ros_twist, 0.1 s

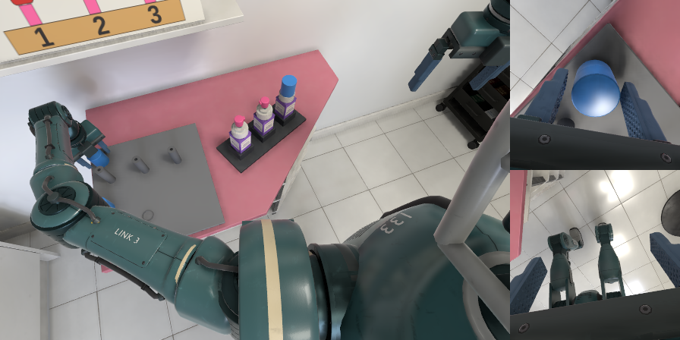R 392 -140 357, 0 0 -100, 0 -100 0, 110. L 435 689 40, 8 9 -99, 77 -63 1, 56. Base. Camera 54 235 705, 44 -2 -90, -4 -100 1

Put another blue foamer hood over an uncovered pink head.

right_twist: {linear: {x: 0.000, y: 0.000, z: 0.000}, angular: {x: 0.00, y: 0.00, z: 0.00}}
right_gripper: {position: 0.110}
left_twist: {linear: {x: -0.001, y: -0.001, z: -0.006}, angular: {x: 0.00, y: 0.00, z: 0.00}}
left_gripper: {position: 0.036}
cmd_vel: {linear: {x: 0.000, y: 0.000}, angular: {z: 0.00}}
